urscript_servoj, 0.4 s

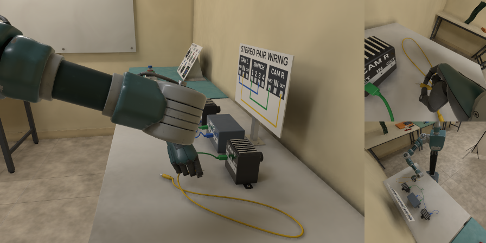R joints 64 38 -89 86 -128 109 2, 527 -261 35, 27 -15 -95, -58 -81 -3, 1, tips 18 35 107, 20 55 109, 6 46 62, -11 43 55, -22 42 50. Torso joints 736. Base. Camera 9 -636 463, 71 59 -37, 64 -77 0
servoj([1.1221, 0.6666, -1.5554, 1.5063, -2.2261, 1.8983, 0.0382])
rq_move(253)
set_thumb([0.018, 0.035, 0.107])
set_index([0.020, 0.055, 0.109])
set_middle([0.006, 0.046, 0.062])
set_ring([-0.011, 0.043, 0.055])
set_little([-0.022, 0.042, 0.050])
set_torso([0.736])
set_base([0.000, 0.000, 0.0000])

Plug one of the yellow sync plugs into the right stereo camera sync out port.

servoj([1.1734, 0.6436, -1.5904, 1.3530, -2.1571, 1.8427, 0.0694])
rq_move(255)
set_thumb([0.019, 0.046, 0.100])
set_index([0.021, 0.043, 0.102])
set_middle([0.006, 0.045, 0.062])
set_ring([-0.011, 0.044, 0.055])
set_little([-0.022, 0.042, 0.051])
set_base([0.000, 0.000, -0.0003])
